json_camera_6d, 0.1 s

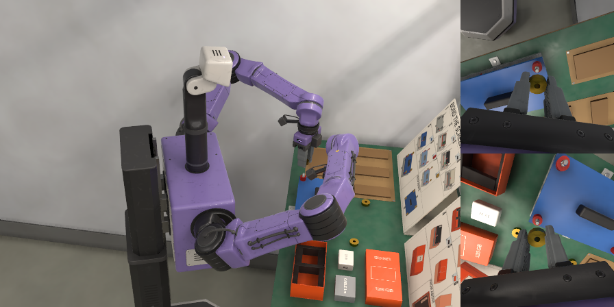R 315 154 1816, 0 81 59, -41 -54 74, 27. L 247 24 1995, 0 81 59, 61 -46 64, 25. Base. Camera 1325, 0 -81 -59
{"right": {"position": [0.315, 0.154, 1.816], "rotation": [-0.914, 0.239, -0.329, -0.407, -0.536, 0.740], "gripper": 0.027}, "left": {"position": [0.247, 0.024, 1.995], "rotation": [-0.791, -0.364, 0.492, 0.612, -0.465, 0.640], "gripper": 0.025}, "base": [0.000, 0.000, 0.000]}

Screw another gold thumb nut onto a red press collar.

{"right": {"position": [0.315, 0.155, 1.817], "rotation": [-0.910, 0.242, -0.336, -0.414, -0.538, 0.734], "gripper": 0.000}, "left": {"position": [0.247, 0.025, 1.996], "rotation": [-0.796, -0.360, 0.487, 0.605, -0.468, 0.644], "gripper": 0.000}, "base": [0.000, 0.000, 0.000]}
